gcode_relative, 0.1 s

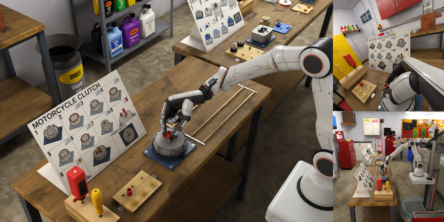R 610 185 121, -19 77 -61, 97 24 0, 3, tips 22 49 176, 22 85 178, 9 62 98, -14 59 87, -30 57 79. Base. Camera -9 1026 1108, 46 -61 -65, -80 -61 0

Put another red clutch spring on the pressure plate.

G91 G1 X-0.5 Y-0.5 Z-1.1 A-0.4 B-0.3 C0.0 S0.0
